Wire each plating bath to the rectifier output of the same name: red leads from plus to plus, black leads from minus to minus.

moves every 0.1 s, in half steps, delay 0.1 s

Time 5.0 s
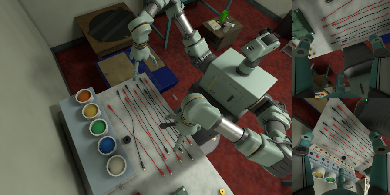C561 R498667389500600500562500422142t500418647i571541647m429541647e533610451 L541669301500600500438500578142t500582647i571459647m429459647e601623268

R504498500 L504498500
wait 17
R502496498t500501500i499500500m501500500 Lt500499500i499501500m501500500
R502492498t500509500i492496500m508496500 L504494498t500491500i492505500m508505500
R502488498t500512500i490494500m510494500 L504490498t500488500i490506500m510506500
Rt500511500i491494500m509494500 Lt500489500i490505500m510506500
R504492500t500507499i491495499m509495499 Lt500492500i491505500m509505500
Rt500506500i491495500m509495500 Lt500494500i490505500m510506500
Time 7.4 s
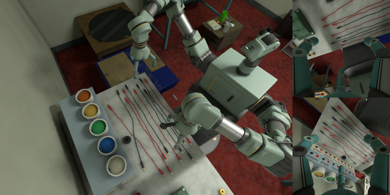C561 R498666389500600500562500422122t500431647i560534647m440534647e533610450 L541668301500600500438500578122t500569647i560465647m440466647e602622268

Rt500505500i491495500m509495500 Lt500495500i490506500m510505500
Rt500506500i490494500m510494500 Lt500495500i491506500m509505500
Rt500507500i490494500m510494500 Lt500493500i490506500m510506500
Rt500508500i490494500m510494500 Lt500492500i490506500m510506500
Rt500508500i490494500m510494500 Lt500492500i490506500m510506500
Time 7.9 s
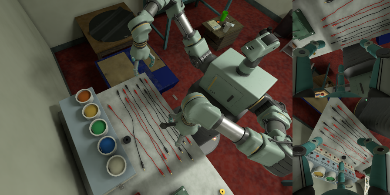C561 R498666389500600500562500422092t500441647i545526647m455526647e533610450 L541668301500600500438500578092t500559647i545474647m455474647e602622268

R506496501t500508500i490494500m510494500 L504496500t500492500i490506500m510506500
R508494499t500508500i490494500m510494500 L506494501t500492500i489506500m510506500
Rt500509500i489494500m511494500 Lt500492500i489506500m511506500
Rt500512500i489494500m511494500 Lt500489500i489506500m511506500
Rt500512500i489494500m511494500 Lt500488500i489506500m511507500
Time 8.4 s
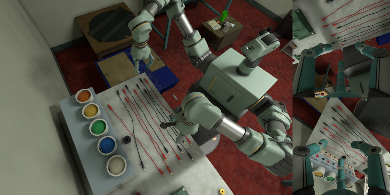C561 R499665389500600500562500422060t500454647i530517647m470517647e533610450 L541668301500600500438500578060t500546647i529483647m470483647e602622268

Rt500512500i489493500m511493500 Lt500487500i489506500m511507500
Rt500512500i493496500m507496500 Lt500487499i495503499m505503499
Rt500513500i495497500m505497500 Lt500487499i494503499m506503499
Rt500513500i496498500m504498500 Lt500487500
Rt500503499i494497498m506497498 Lt500498499i495503498m505503498
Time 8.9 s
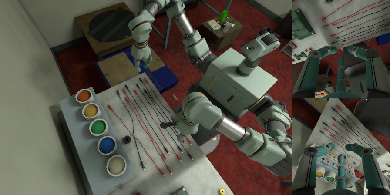C561 R499665389500600500562500422028t500475647i518510647m482510647e533610450 L541668301500600500438500578028t500525646i518490646m482490646e602622268

Rt500500499i498499499m502499499 Lt500501500i500501500m501500500
R502490500t500504499i495497498m505497498 L504492498t500496499i497502499m503502499
R502478500t500514496i487492493m513492493e496482496 L504480498t500483494i484509491m516509491e498484500
R504460500t500520491i479487486m521487486e496464496 L504462500t500474487i472516480m528516480e498466500
R504440500t500499501i506503502m494503502e498446496 L504442500t500501502i505497503m495497503e498448502
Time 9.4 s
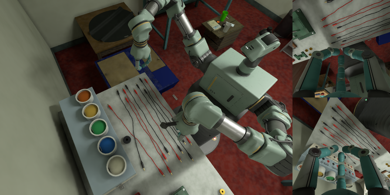C561 R499664389501600500562500422003t500487644i507504642m493504642e534609450 L541666301500600500438500578002t500512643i507496641m493496641e602622269

R504428500t500492504i510507505m490507505e501436494 L504430500e498438504
R504428500t500493504e499436494 L504428500e497436506
R504432500e499436494 L504432500e498438504
R504436500e496440496 L502438500e496440502
R502438500e496440496 L502438498e496442500
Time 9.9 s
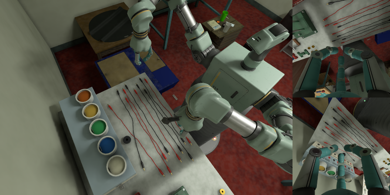C561 R499652389500600500562500422019t500482646i515508646m485508646e534599450 L541654301500600500438500578019t500518647i515491647m485491647e602611269

R502440498e494442495 L502442498e496444500
R504450498e490446499 L504452498e494450495
L504468500
hold
hold
